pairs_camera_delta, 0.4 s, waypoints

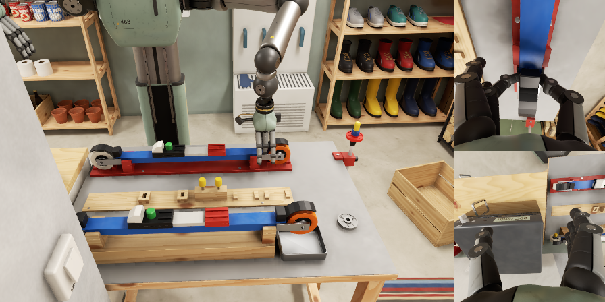R -620 -274 929, 1 81 59, 100 -4 3, 126, tips 0 -75 145, 23 74 147, 0 74 147, -23 74 147. L 127 -15 1181, 4 81 59, -4 -59 81, 25, tips 0 23 143, 23 -78 145, 0 -20 145, -23 -77 145. Base. Camera 768, -2 -81 -59

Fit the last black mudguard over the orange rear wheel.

R: position x=+0 y=+0 z=+0 | L: position x=-1 y=+1 z=+1 rotation rx=+0.1 ry=+0.0 rz=+0.1 grip=+5 thumb thumb_x=+0 thumb_y=+4 thumb_z=+0 index index_x=+0 index_y=-1 index_z=+0 middle middle_x=+0 middle_y=-3 middle_z=+0 ring ring_x=+0 ring_y=+0 ring_z=+0 | base forward=+0 left=+0 turn_left=+0.0
